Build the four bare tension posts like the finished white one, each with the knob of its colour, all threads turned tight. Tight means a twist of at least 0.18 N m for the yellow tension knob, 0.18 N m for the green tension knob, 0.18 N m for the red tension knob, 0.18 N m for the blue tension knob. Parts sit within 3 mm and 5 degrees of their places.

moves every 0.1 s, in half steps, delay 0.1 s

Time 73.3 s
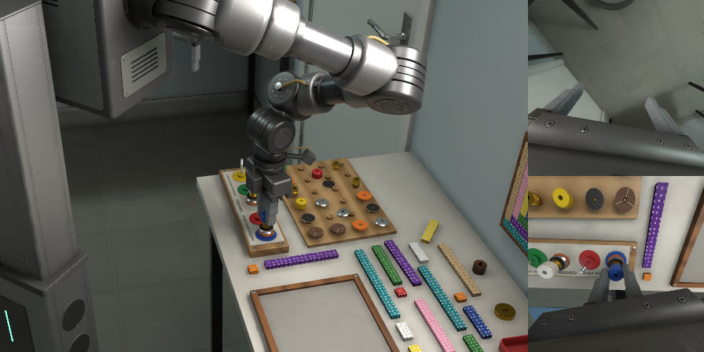C534 R509737555500600500542500409025e560641532 L448713687500600500412500547110e401669625

R502498500500622498500
R502498500500622500500
R502498500500620500500
R502498500500620500500e498504496
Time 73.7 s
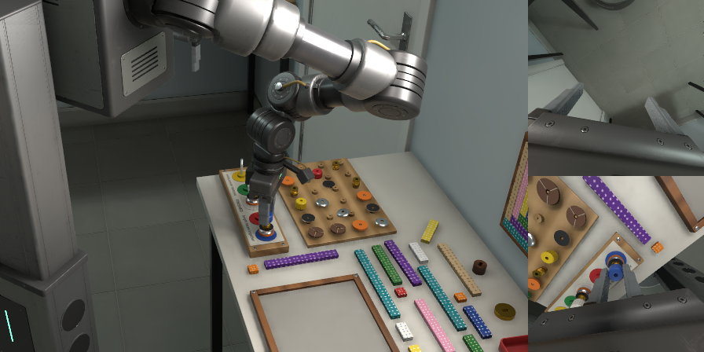C534 R509737556500600500460500409025e560642529 L448713687500600500412500547110e401668625

R502498500498618500500
R502498500498618500500
R502498498500622500500
R502498498500622500500
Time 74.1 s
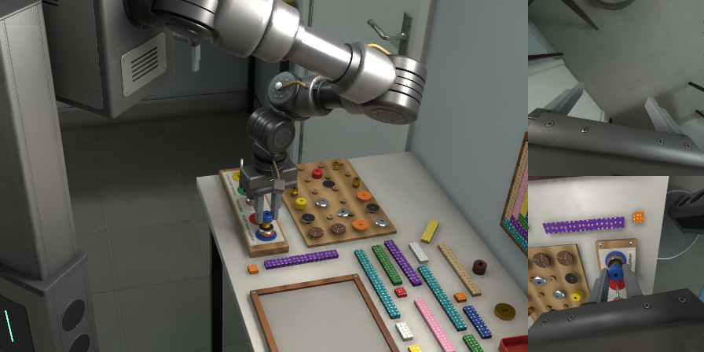C534 R509737556500600500405500468025e559644528 L448713687500600500412500547110e401668625

R500498498500608500500e498502496
R500498498500570500500
hold
hold
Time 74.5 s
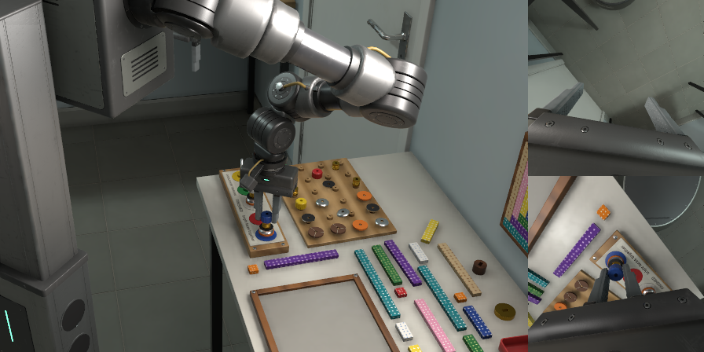C534 R509737556500600500404500529025e559645527 L448713687500600500412500547110e401668625

R500498498500500500510
R500498498500500500508
hold
R500500500500470500500
